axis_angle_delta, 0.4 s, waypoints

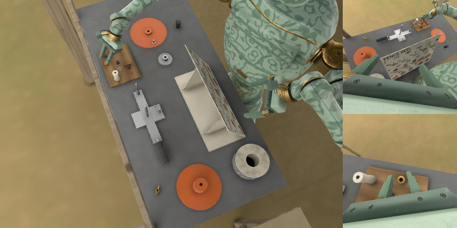R 512 -559 58, 62 0 -78, 1 -100 0, 36. L 362 130 404, 32 -56 -77, -87 -50 0, 110. Base. Camera 845 196 1276, -27 -24 -93, -70 71 2

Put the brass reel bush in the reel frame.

right position: 0.1 0.1 -3.2
left position: 0.0 0.0 0.0
base: 0.0 0.0 0.0
